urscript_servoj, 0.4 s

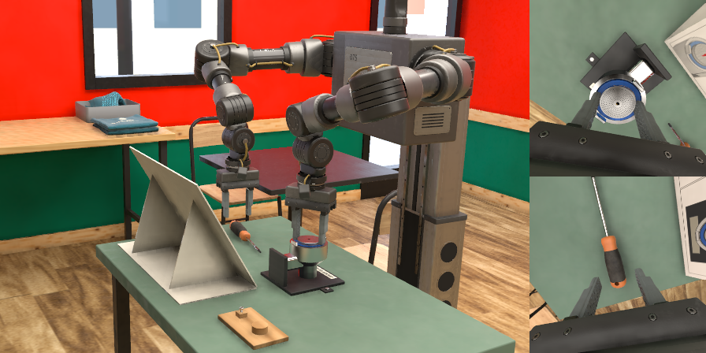R joints 91 16 -119 108 -62 -8 -87, 446 -134 68, 0 0 -100, 100 -6 0, 56. L joints 91 32 -111 121 -72 -10 33, 420 218 106, 0 0 -100, 59 -81 0, 55. Torso joints 839. Base. Camera 1201 1531 642, -44 -86 -25, -90 44 2
servoj([1.5845, 0.2825, -2.0783, 1.8908, -1.0821, -0.1403, -1.5165]) # right
rq_move(126) # right
servoj([1.5856, 0.5631, -1.9441, 2.1198, -1.2484, -0.1774, 0.5809]) # left
rq_move(128) # left
set_torso([0.839])
set_base([0.000, 0.000, 0.0000])

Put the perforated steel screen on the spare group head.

servoj([1.5910, 0.5631, -1.9419, 2.1238, -1.2519, -0.1722, 0.5847]) # left
rq_move(93) # left
set_base([0.000, 0.000, -0.0003])
